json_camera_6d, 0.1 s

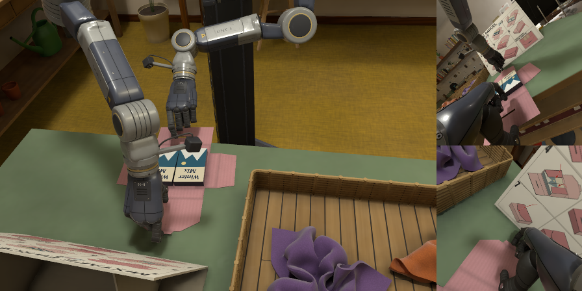R -117 151 781, 11 46 88, -6 89 -46, 37, tips 15 12 111, 15 86 113, 6 43 74, -10 40 66, -22 40 59. L -105 -35 980, 5 89 45, 11 -45 89, 37, tips 15 -11 112, 15 -82 113, 6 -44 74, -10 -40 66, -21 -39 60. Base. Camera 661, -8 -71 -70
{"right": {"position": [-0.117, 0.151, 0.781], "rotation": [0.992, 0.005, -0.126, -0.062, 0.886, -0.459], "gripper": 0.037, "thumb": [0.015, 0.012, 0.111], "index": [0.015, 0.086, 0.113], "middle": [0.006, 0.043, 0.074], "ring": [-0.010, 0.040, 0.066], "little": [-0.022, 0.040, 0.059]}, "left": {"position": [-0.105, -0.035, 0.980], "rotation": [-0.993, -0.004, 0.122, 0.111, -0.452, 0.885], "gripper": 0.037, "thumb": [0.015, -0.011, 0.112], "index": [0.015, -0.082, 0.113], "middle": [0.006, -0.044, 0.074], "ring": [-0.010, -0.040, 0.066], "little": [-0.021, -0.039, 0.060]}, "base": [0.000, 0.000, 0.000]}

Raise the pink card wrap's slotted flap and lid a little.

{"right": {"position": [-0.116, 0.149, 0.785], "rotation": [0.992, 0.006, -0.125, -0.062, 0.890, -0.452], "gripper": 0.033, "thumb": [0.015, 0.012, 0.112], "index": [0.016, 0.076, 0.111], "middle": [0.006, 0.044, 0.074], "ring": [-0.010, 0.040, 0.066], "little": [-0.021, 0.040, 0.059]}, "left": {"position": [-0.105, -0.034, 0.978], "rotation": [-0.993, -0.003, 0.120, 0.109, -0.449, 0.887], "gripper": 0.035, "thumb": [0.015, -0.013, 0.111], "index": [0.015, -0.082, 0.113], "middle": [0.006, -0.044, 0.074], "ring": [-0.010, -0.040, 0.066], "little": [-0.021, -0.039, 0.060]}, "base": [0.000, 0.000, 0.000]}
